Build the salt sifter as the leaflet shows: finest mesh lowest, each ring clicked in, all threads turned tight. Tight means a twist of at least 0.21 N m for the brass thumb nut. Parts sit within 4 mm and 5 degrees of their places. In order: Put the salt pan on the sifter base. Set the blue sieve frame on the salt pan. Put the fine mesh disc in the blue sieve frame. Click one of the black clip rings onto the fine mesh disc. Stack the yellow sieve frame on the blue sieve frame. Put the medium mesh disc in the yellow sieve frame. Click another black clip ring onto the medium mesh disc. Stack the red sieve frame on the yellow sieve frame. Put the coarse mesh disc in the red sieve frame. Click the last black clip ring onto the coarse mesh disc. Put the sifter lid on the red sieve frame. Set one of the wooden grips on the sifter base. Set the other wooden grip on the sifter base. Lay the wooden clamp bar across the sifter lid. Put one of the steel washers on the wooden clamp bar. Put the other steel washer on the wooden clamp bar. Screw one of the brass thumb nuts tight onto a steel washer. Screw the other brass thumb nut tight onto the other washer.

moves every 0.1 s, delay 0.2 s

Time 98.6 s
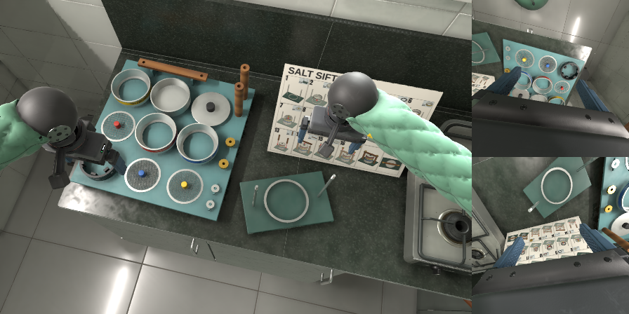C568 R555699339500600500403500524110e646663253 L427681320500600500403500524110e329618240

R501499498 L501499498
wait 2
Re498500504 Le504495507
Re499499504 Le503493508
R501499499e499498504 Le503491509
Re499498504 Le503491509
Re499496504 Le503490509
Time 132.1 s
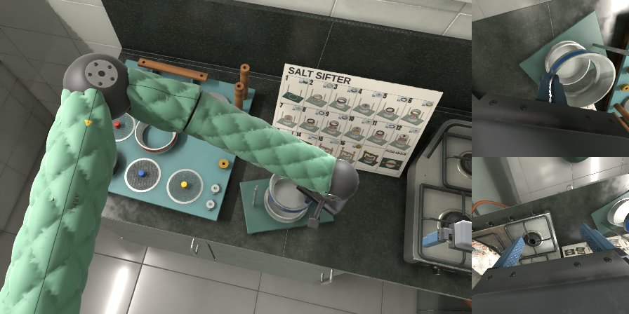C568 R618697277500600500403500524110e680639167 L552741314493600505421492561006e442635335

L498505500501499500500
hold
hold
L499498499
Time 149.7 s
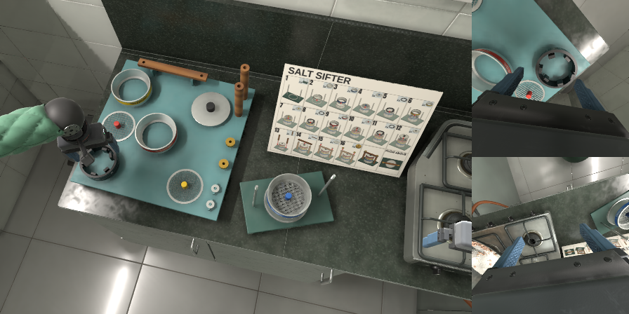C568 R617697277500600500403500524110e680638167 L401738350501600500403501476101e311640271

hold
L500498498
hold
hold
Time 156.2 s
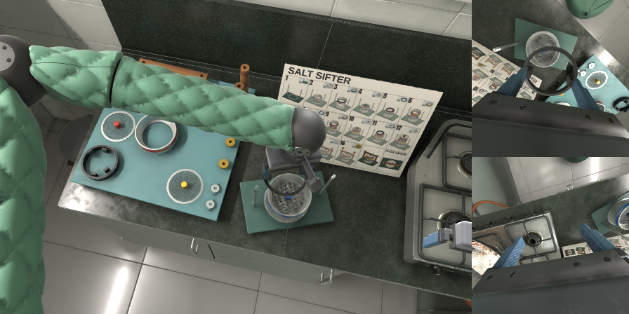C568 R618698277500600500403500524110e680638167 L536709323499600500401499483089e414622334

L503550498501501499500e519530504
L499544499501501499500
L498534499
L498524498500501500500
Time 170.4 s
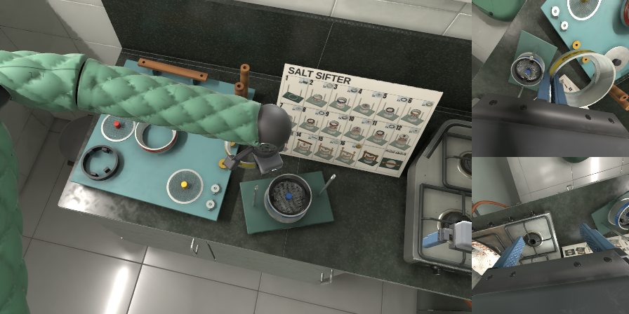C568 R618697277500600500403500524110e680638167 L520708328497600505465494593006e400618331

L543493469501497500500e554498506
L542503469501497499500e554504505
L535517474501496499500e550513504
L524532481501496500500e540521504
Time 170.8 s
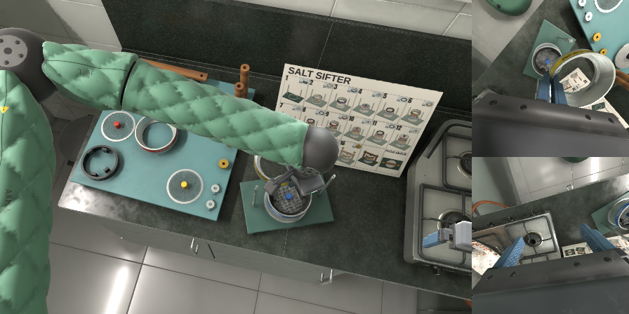C568 R618697277500600500403500524110e680638167 L539706314496600506460493591006e422616334

L513544489501497500500e530529504
L504549496501497499500e518533504
L499546499501497499500e513532503
L498537499501498500500e511527502
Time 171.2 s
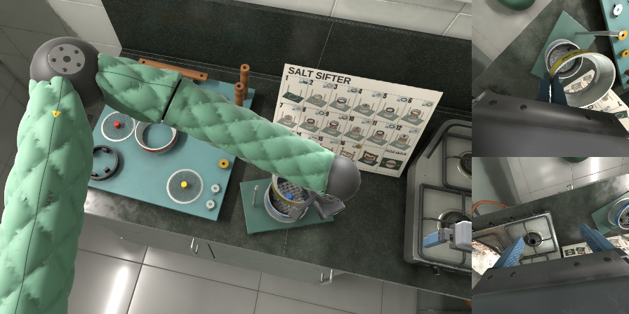C568 R618698277500600500403500524110e680638168 L547724309495600507455492589006e434626335

L499525498501498500500e510520501
L499514499e508513500
L499506499
hold
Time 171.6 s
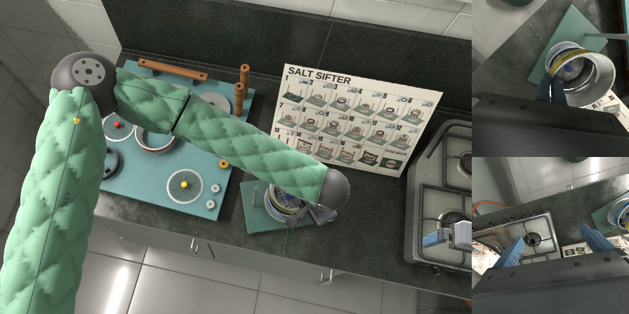C568 R618697277500600500403500524110e680638167 L547736309495600508453491588006e436634336

hold
L498498500
hold
hold
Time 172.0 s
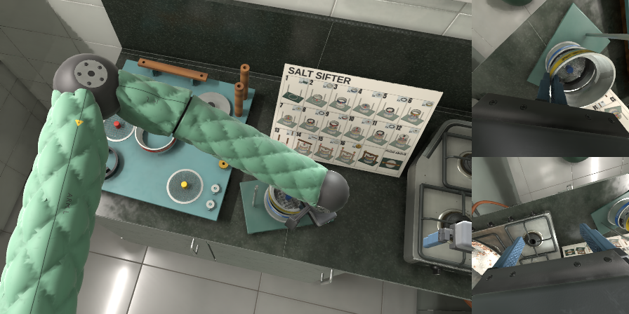C568 R618697277500600500403500524110e680639168 L547737309496600508453491588006e436634336

hold
L498498499
hold
hold
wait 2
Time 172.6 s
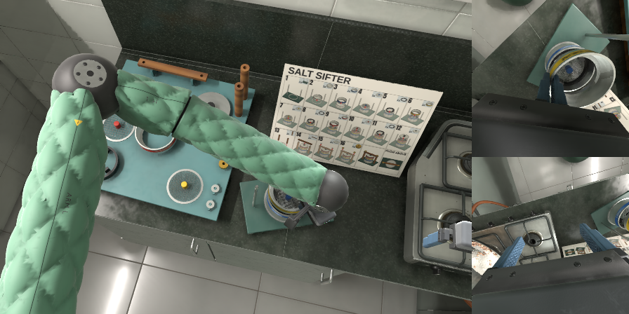C568 R618697277500600500403500524110e680639168 L547737309496600508453491588006e436634336

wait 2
L499502500501500500500
L499508500
L499514500501501500500
L499516500
L499513500501500500500
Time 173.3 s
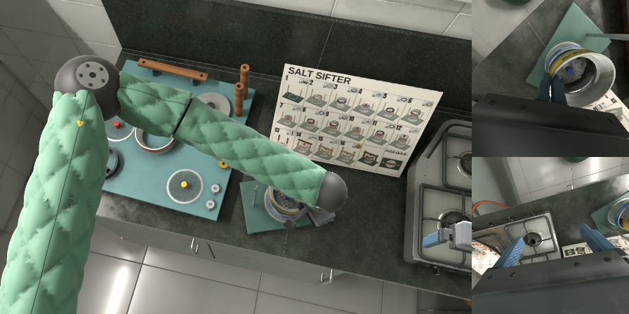C568 R618697277500600500403500524110e680639168 L547741310496600508453491588006e437636336

L499507499
L499502499
hold
hold
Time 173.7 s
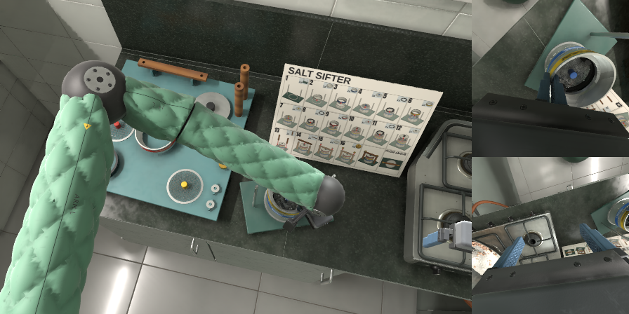C568 R618697277500600500403500524110e680639168 L547745310495599509453490588006e438639336

hold
L499498499
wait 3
L499499499500500500515
hold
hold
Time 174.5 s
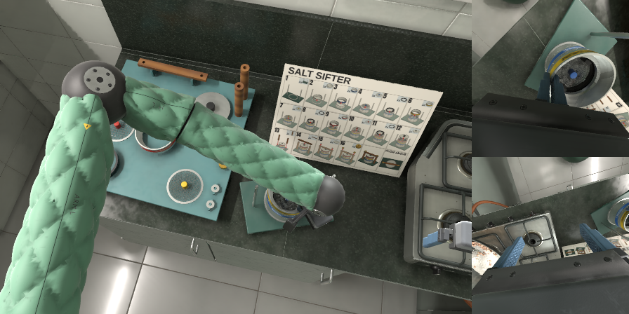C568 R618697277500600500403500524110e680639168 L547745310495600509453490588006e438639336

hold
hold
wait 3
L498492499
L498484499
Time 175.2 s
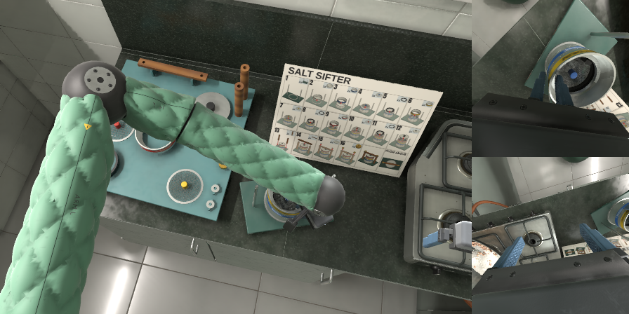C568 R618697277500600500403500524110e680639168 L547745310495599509453490588021e438639336

L497470500500499500500
L494459500500498500500e493479499
L486453502500497499500e482475499
L477453504499496499500e473476498
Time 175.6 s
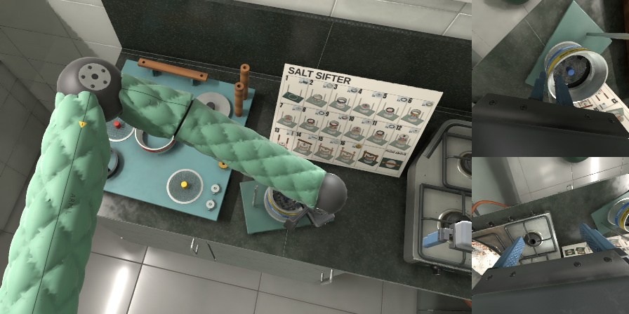C568 R618698277500600500403500524110e680639168 L546736310495599509452490587021e435632336

L467459508499495499500e464479497
L460469510499495499516e458486496
L454477512498495499500e450493495
L451485513498495499500e449498493
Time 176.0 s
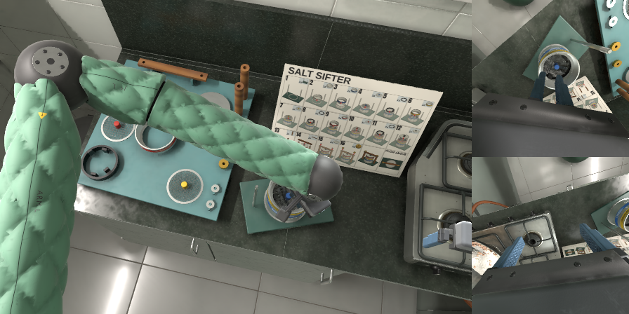C568 R618697277500600500403500524110e680639168 L535718313496600508447491584021e417622334

L450493513499495500500e452498491
L449497513499495500500e450500489
L448500512499495500500
L449503512499495499500
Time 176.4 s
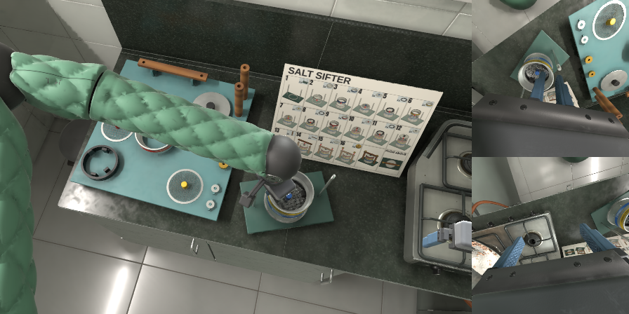C568 R618698277500600500403500524110e680639167 L514713319497600506441494580021e393620330

L448508513499495499500e452511484
L448511514499495500500e455510483
L450515512499496500500e458512482
L453519511499496499500e461515481
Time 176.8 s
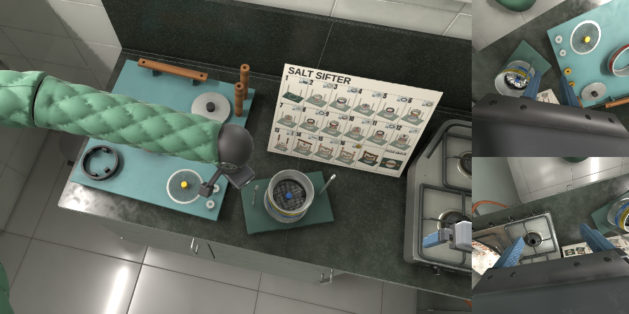C568 R618697277500600500403500524110e680638167 L493715325498600504435496576037e370623322

L456526511499495499500e465518482
L460532510499495500500e473520486
L467539508499495500500e482521491
L475542506499495499500
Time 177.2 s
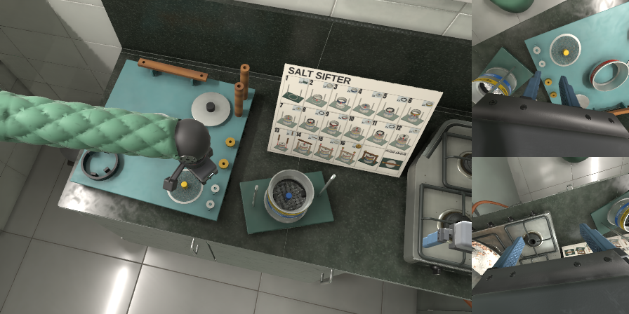C568 R618697277500600500403500524110e680639167 L473725330499600502430498571037e353630314

L485539503499496499500
L492532501500497500500
L497522500
L498514499500499500500
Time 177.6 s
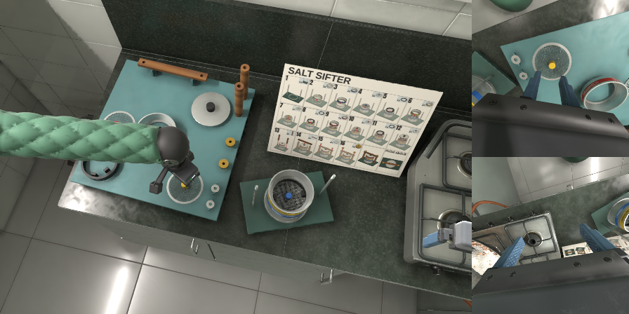C568 R618697277500600500403500524110e680639167 L464743333500600500425500566037e350639312

hold
hold
hold
hold
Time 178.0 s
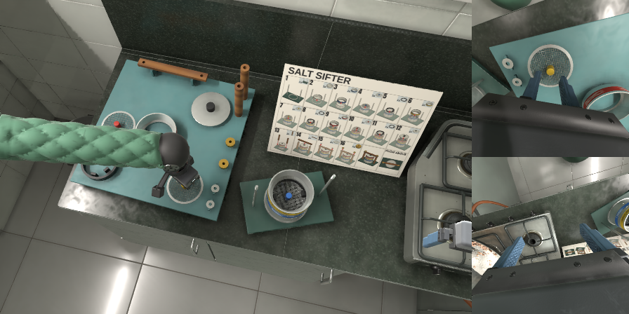C568 R618698277500600500403500524110e680639167 L464748333500600500424500565037e350641312

hold
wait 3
L499505499e505501504
L499511499e506504505
L499516499e508508506
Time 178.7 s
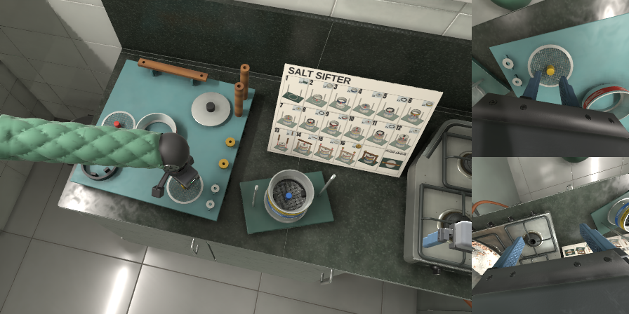C568 R618697277500600500403500524110e680639167 L464748333500600500424500565037e351641312

L499519499
L499517499
L499510499
L498505499
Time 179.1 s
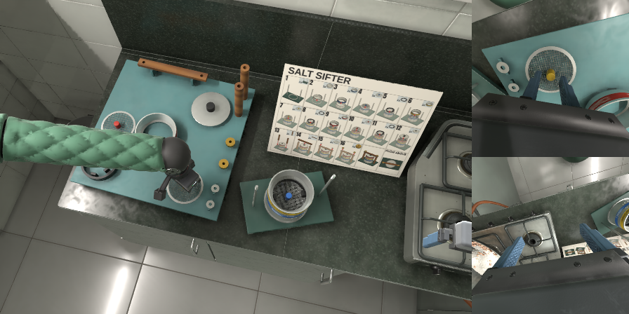C568 R618698277500600500403500524110e680639167 L464756332500600500424500565037e353645314

hold
hold
L499498499500500500464
hold
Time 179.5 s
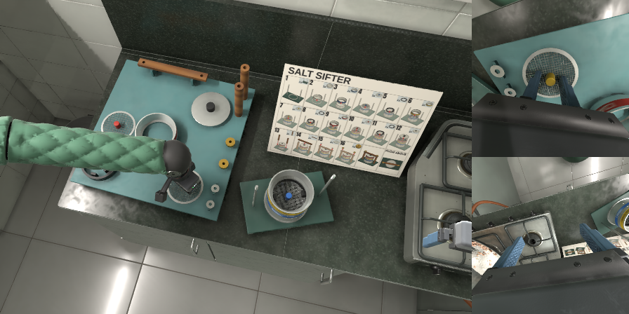C568 R618697277500600500403500524110e680639167 L464758332500600500424500565037e353645314

hold
L499499500
hold
hold
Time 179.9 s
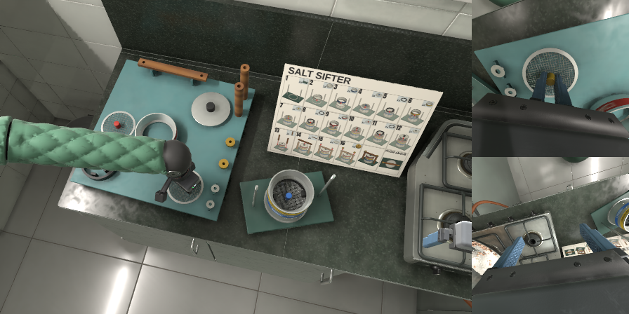C568 R618697277500600500403500524110e680639167 L464758332500600500424500565017e353645314

hold
L499492499
L500482499
L501467499500498499500e498485498
L503456498500496500500e499480499
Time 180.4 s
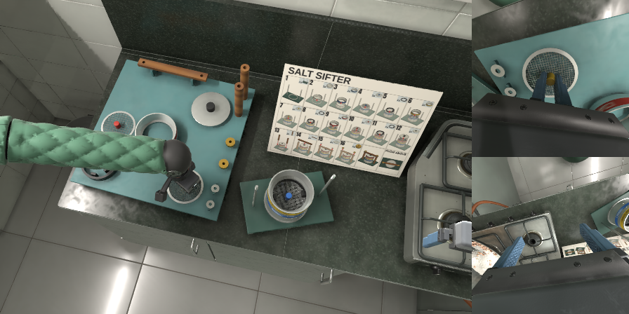C568 R618698277500600500403500524110e680639167 L464756333500600500424500565017e352644313

L509448498500495500500e502477501
L515449497500494500500e510478505
L524451496500494500500
L531455495500494500500
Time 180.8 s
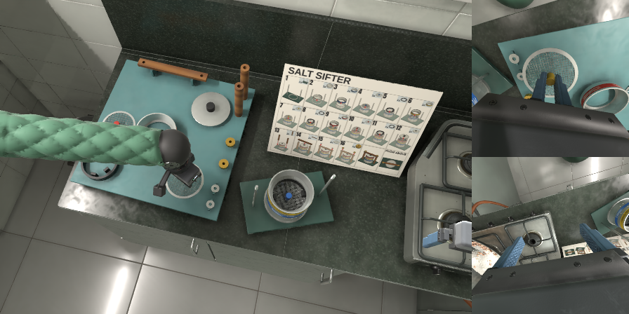C568 R618698277500600500403500524110e680639167 L467737332500600500421500561017e351634313

L538462495500494500500
L543468494500494500500e540485521
L548475493500495500500e547485523
L550481492500495500500e550490523
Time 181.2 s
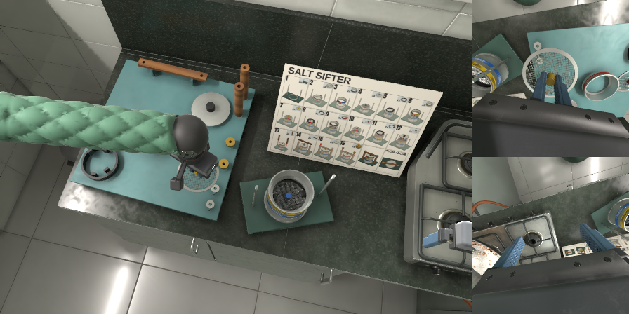C568 R618698277500600500403500524110e680639167 L482719330500600500415500553017e364626319

L551487492500494499500e554496522
L553490492500494499500e555499521
L552492492500495499500e556500518
L552495492500494499500e558499515
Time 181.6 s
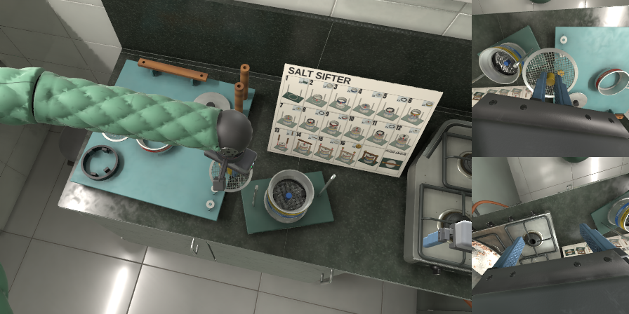C568 R618698277500600500403500524110e680638167 L504712327500600500411500546017e385622328

L551502493500494500500
L550509493500495500500
L542522493500495499500
L531535495501494499500e542523507
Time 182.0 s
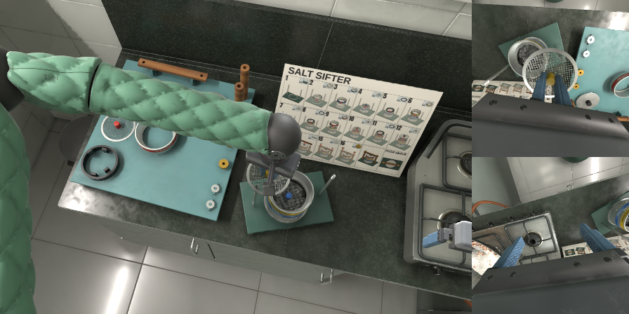C568 R618698277500600500403500524110e680639167 L528712324499600500408499538017e409623334

L516538497501495499500
L505535498500496499500
L499524499
L498515499500499500500
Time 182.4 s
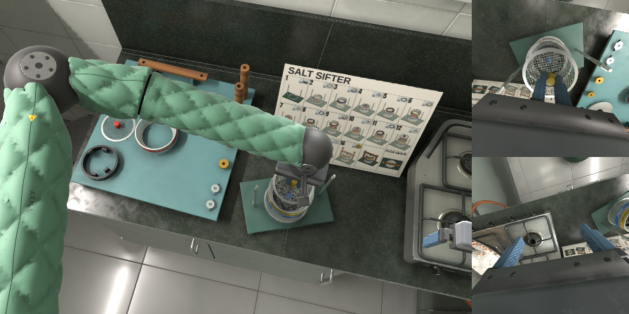C568 R618698277500600500403500524110e680639168 L540727323500600500405499531017e420632336

L499506499
L499501499
hold
hold
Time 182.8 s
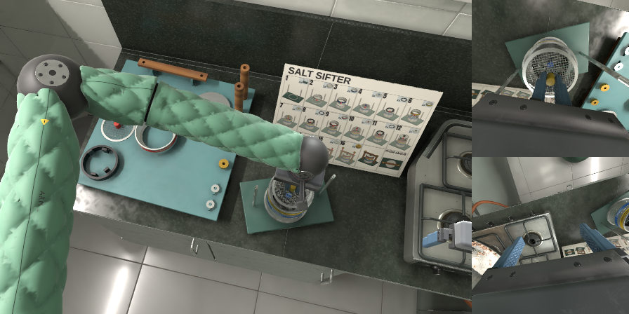C568 R618697277500600500403500524110e680639167 L540733323500600500404500529017e421635336

hold
hold
hold
hold
